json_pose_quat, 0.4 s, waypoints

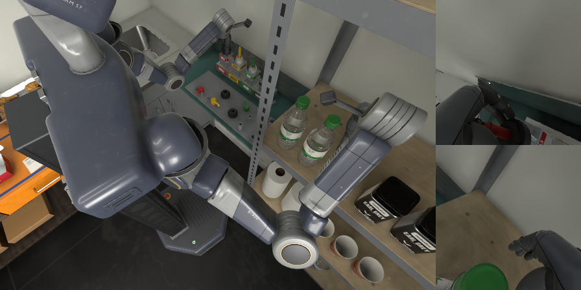R 493 -356 1230, 0 0 -100, 94 34 0, 96, tips 15 -12 123, 21 106 124, 4 106 125, -13 107 122, -28 104 102. L 583 339 1038, 1 -1 -100, -47 -88 1, 47, tips 15 -16 125, 23 -78 126, 6 -78 126, -10 -40 64, -22 -40 58. Base. Camera 59 -432 1744, 23 43 -87, 82 -57 -7
{"right": {"position": [0.493, -0.356, 1.230], "rotation": [0.001, -0.576, -0.818, 0.002], "gripper": 0.096, "thumb": [0.015, -0.012, 0.123], "index": [0.021, 0.106, 0.124], "middle": [0.004, 0.106, 0.125], "ring": [-0.013, 0.107, 0.122], "little": [-0.028, 0.104, 0.102]}, "left": {"position": [0.583, 0.339, 1.038], "rotation": [0.006, 0.970, -0.244, 0.005], "gripper": 0.047, "thumb": [0.015, -0.016, 0.125], "index": [0.023, -0.078, 0.126], "middle": [0.006, -0.078, 0.126], "ring": [-0.010, -0.040, 0.064], "little": [-0.022, -0.040, 0.058]}, "base": [0.000, 0.000, 0.000]}

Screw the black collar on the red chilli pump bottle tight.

{"right": {"rotation": [0.001, -0.577, -0.817, 0.002]}, "left": {"position": [0.584, 0.338, 1.039], "rotation": [0.002, 0.992, -0.125, 0.004], "thumb": [0.015, -0.016, 0.124], "ring": [-0.010, -0.040, 0.065], "little": [-0.022, -0.040, 0.059]}}
